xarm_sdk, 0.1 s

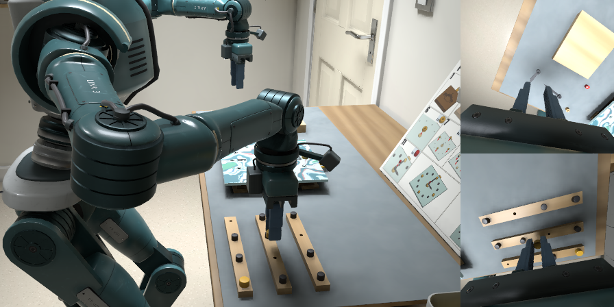R 357 -307 60, 1 0 -100, 1 -100 0, 14. L 374 371 121, 0 0 -100, 27 -96 0, 28. Base. Camera 218 -958 498, 9 91 -41, 99 -10 0
right.set_servo_cartesian([356.9, -307.4, 60.0, -179.9, -0.3, 0.6])
right.set_gripper_position(110)
left.set_servo_cartesian([373.7, 371.1, 121.2, -179.8, 0.0, 15.8])
left.set_gripper_position(214)
base.move(0.0, 0.0, 0.0)

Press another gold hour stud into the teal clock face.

right.set_servo_cartesian([351.9, -255.0, 68.5, -179.9, -0.3, 0.6])
right.set_gripper_position(73)
left.set_servo_cartesian([373.8, 371.2, 121.1, -179.9, 0.0, 15.8])
base.move(0.1, -0.1, 0.0)
